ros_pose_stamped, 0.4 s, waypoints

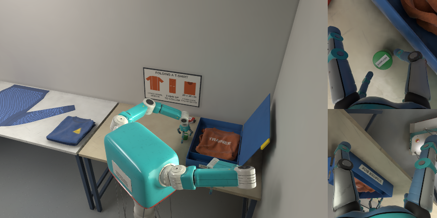R 378 -248 125, 31 19 -93, -53 85 -1, 126, tips 0 -84 117, 97 0 108, 0 91 112, -97 0 108. L 601 242 58, 21 13 -97, 52 -85 0, 69, tips 0 41 123, 96 0 108, 0 -42 123, -96 0 108. Base. Camera -570 -904 1456, 52 63 -58, 77 -64 -1
right_pose: {position: {x: 0.3779, y: -0.2477, z: 0.1254}, orientation: {x: -0.270, y: 0.945, z: 0.048, w: 0.180}}
right_gripper: {position: 0.1261}
right_thumb: {thumb_x: 0.0000, thumb_y: -0.0837, thumb_z: 0.1170}
right_index: {index_x: 0.0972, index_y: 0.0000, index_z: 0.1076}
right_middle: {middle_x: 0.0000, middle_y: 0.0907, middle_z: 0.1125}
right_ring: {ring_x: -0.0972, ring_y: 0.0000, ring_z: 0.1076}
left_pose: {position: {x: 0.6006, y: 0.2418, z: 0.0576}, orientation: {x: -0.955, y: -0.269, z: -0.122, w: 0.033}}
left_gripper: {position: 0.0693}
left_thumb: {thumb_x: 0.0000, thumb_y: 0.0412, thumb_z: 0.1232}
left_index: {index_x: 0.0963, index_y: 0.0000, index_z: 0.1083}
left_middle: {middle_x: 0.0000, middle_y: -0.0415, middle_z: 0.1231}
left_ring: {ring_x: -0.0960, ring_y: 0.0000, ring_z: 0.1085}
base: {forward: 0.0000, left: 0.0000, turn_left: 0.000}

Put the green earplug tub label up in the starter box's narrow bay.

right_pose: {position: {x: 0.3782, y: -0.2476, z: 0.1254}, orientation: {x: -0.270, y: 0.945, z: 0.048, w: 0.180}}
right_thumb: {thumb_x: 0.0000, thumb_y: -0.0845, thumb_z: 0.1171}
right_index: {index_x: 0.0988, index_y: 0.0000, index_z: 0.1067}
right_middle: {middle_x: 0.0000, middle_y: 0.0907, middle_z: 0.1121}
right_ring: {ring_x: -0.0988, ring_y: 0.0000, ring_z: 0.1067}
left_pose: {position: {x: 0.6003, y: 0.2404, z: 0.0380}, orientation: {x: -0.955, y: -0.269, z: -0.121, w: 0.033}}
left_gripper: {position: 0.0697}
left_thumb: {thumb_x: 0.0000, thumb_y: 0.0415, thumb_z: 0.1233}
left_index: {index_x: 0.0967, index_y: 0.0000, index_z: 0.1083}
left_middle: {middle_x: 0.0000, middle_y: -0.0419, middle_z: 0.1231}
left_ring: {ring_x: -0.0961, ring_y: 0.0000, ring_z: 0.1084}
